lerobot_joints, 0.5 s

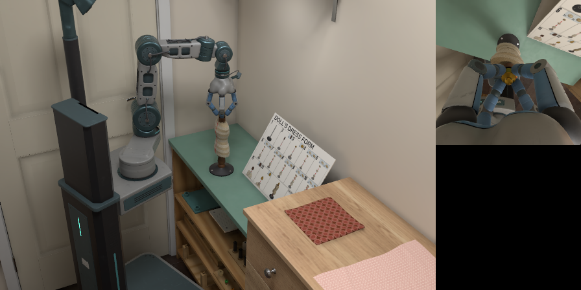R joints -37 70 -2 105 1 77 102, 455 -72 285, 0 0 -100, -72 -70 0, 23, tips 0 -20 157, 21 0 157, 0 21 157, -21 0 157. Torso joints 561. Base. Camera -999 -1467 1300, 62 60 -50, 70 -71 0
{"j1.pos": -37.0, "j2.pos": 69.8, "j3.pos": -1.8, "j4.pos": 104.7, "j5.pos": 1.1, "j6.pos": 77.3, "j7.pos": 102.0, "grip.pos": 14, "thumb_x.pos": 0.0, "thumb_y.pos": -20.4, "thumb_z.pos": 157.2, "index_x.pos": 21.2, "index_y.pos": 0.0, "index_z.pos": 157.2, "middle_x.pos": 0.0, "middle_y.pos": 21.5, "middle_z.pos": 157.3, "ring_x.pos": -20.8, "ring_y.pos": 0.0, "ring_z.pos": 157.0, "t1.pos": 560.6, "forward.pos": 0.0, "left.pos": 0.0, "turn_left.pos": 0.0}

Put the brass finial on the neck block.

{"j1.pos": -39.1, "j2.pos": 72.4, "j3.pos": -0.4, "j4.pos": 103.4, "j5.pos": 0.3, "j6.pos": 77.3, "j7.pos": 156.3, "grip.pos": 5, "thumb_x.pos": 0.0, "thumb_y.pos": -12.9, "thumb_z.pos": 154.0, "index_x.pos": 8.4, "index_y.pos": 0.0, "index_z.pos": 151.4, "middle_x.pos": 1.0, "middle_y.pos": 9.3, "middle_z.pos": 152.1, "ring_x.pos": -9.9, "ring_y.pos": 0.0, "ring_z.pos": 151.8, "t1.pos": 560.5, "forward.pos": 0.0, "left.pos": 0.0, "turn_left.pos": 0.0}
